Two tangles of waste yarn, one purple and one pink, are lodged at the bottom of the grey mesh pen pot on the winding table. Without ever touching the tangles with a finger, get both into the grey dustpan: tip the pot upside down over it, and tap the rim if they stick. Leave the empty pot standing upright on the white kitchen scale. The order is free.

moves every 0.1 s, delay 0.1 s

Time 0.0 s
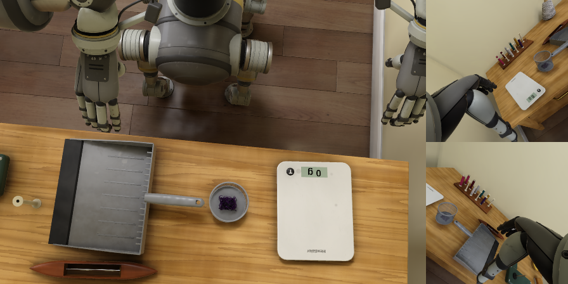C579 R462673301500600500492500400081t513490603i518589604m503590605r489590602l476588586e386643336 L573675305500600500508500600080t513510603i518411604m503411605r489410602l476412586e615683374

hold
Lt500501500i500498500
Lt500507497i500492496m500495498r500498499
Lt500514493i500488493m500490494r500492496l499496497
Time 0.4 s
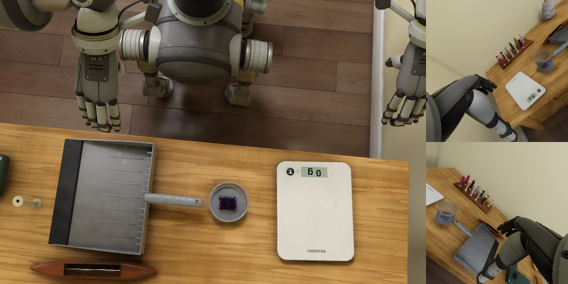C579 R462673301500600500492500400081t513490603i518589604m503590605r489590602l476588586e386643336 L573675305500600500508500600080t513512603i518410604m503409605r489410602l476412586e615683374

Lt499517489i500483489m500483488r500486492l499491493
Lt500514489i500485489r500485490l498485486
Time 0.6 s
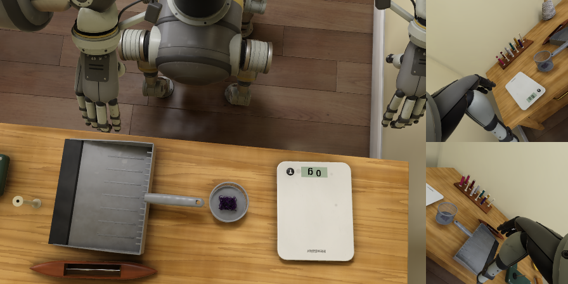C579 R462673301500600500492500400081t513490603i518589604m503590605r489590602l476588586e386643336 L573675305500600500508500600080t513523597i518402600m503401599r489402598l476410584e615683374

Li500489491m500491493l499487488
Lt500504495m500494495r500494495
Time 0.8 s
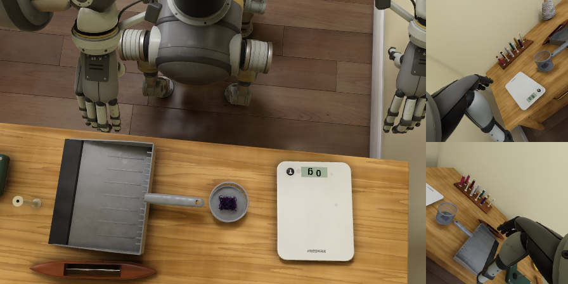C579 R462673301500600500492500400081t513490603i518589604m503590605r489590602l476588586e386643336 L573675305500600500508500600080t513530591i518393594m503393593r489394592l475400576e615683374

Li500497496m500496497r500495495
Lt500500499i500500499m500499500r500499499l499498497
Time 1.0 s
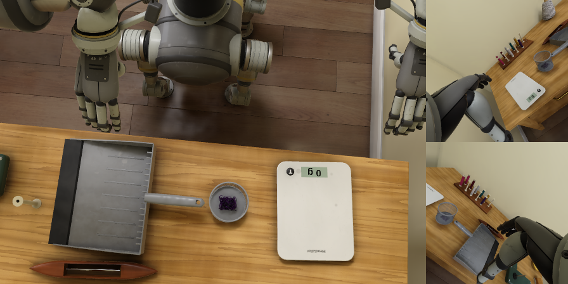C579 R462673301500600500492500400081t513490603i518589604m503590605r489590602l476588586e386643336 L573675305500600500508500600080t512531589i518391591m503390591r489391590l475398574e615683374

L495504498500500504500t500496504i500505504m500504504r500504503l500501501
L487511496500499509500i500505504m500505504
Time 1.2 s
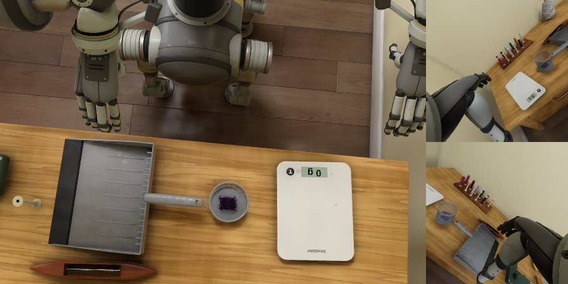C579 R462673301500600500492500400081t513490603i518589604m503590605r489590602l476588586e386643336 L573676305498600500508501600080t513530590i518392592m503391592r489392590l475398574e615684374

L478520490501498515500t500496504m500505503
L470527484501498521500t500497502i500502501m500501500
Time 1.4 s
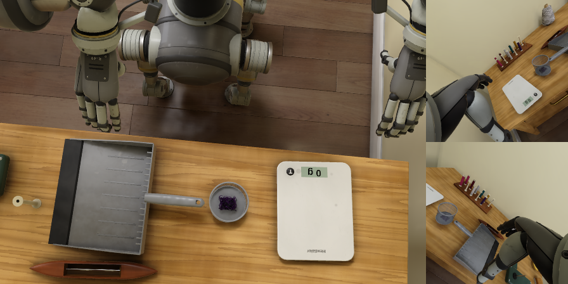C579 R462673301500600500492500400081t513490603i518589604m503590605r489590602l476588586e386643336 L568680303488599500507501600080t512528593i518395594m503394595r489395592l476400576e614688373

L467531478501498524500t500487507i500508504m500504501
L467532475501497525500t500500501i500500501m500500501
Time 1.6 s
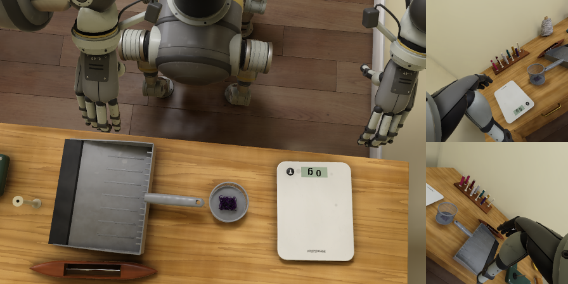C579 R462673301500600500492500400081t513490603i518589604m503590605r489590602l476588586e386643336 L560686299470596500505502600080t512524595i518398595m503395595r489395593l476400576e611695372

L468532472500497525500t500497502i500502501m500501501
L468532469500497525500t501488505i500506502m500505502
